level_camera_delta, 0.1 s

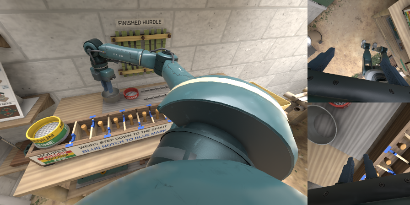R -243 347 489, 1 100 -1, 88 -1 -47, 24. L -435 75 -191, -1 100 0, 51 0 86, 110. Base. Head -59 42. Camera 541, 0 67 74, 100 0 0

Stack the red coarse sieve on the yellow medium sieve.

R539508554501524500500 L500500500 B500500500
